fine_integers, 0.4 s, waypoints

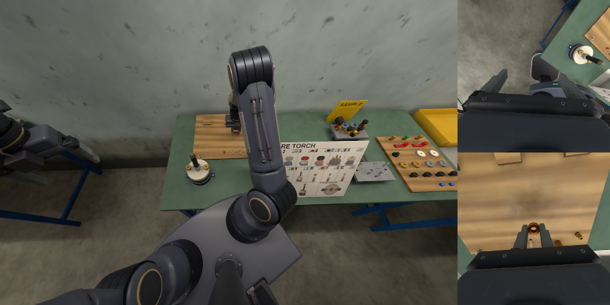R 467 -351 88, 1 0 -100, -50 -87 0, 24. L 384 225 409, 0 0 -100, 0 -100 0, 110. Base. Head -32 59. Camera 31 -36 765, 44 -27 -86, -52 -85 0
46678,-35066,8804,-30342,8052,-98,2366,38426,22519,40922,-31409,-1,40,11000,0,0,0,-5515,10284

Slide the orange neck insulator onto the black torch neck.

42956,-23640,18048,-30359,8040,-24,1449,38413,22575,40912,-31417,0,17,11000,8,-8,4,-5505,10276
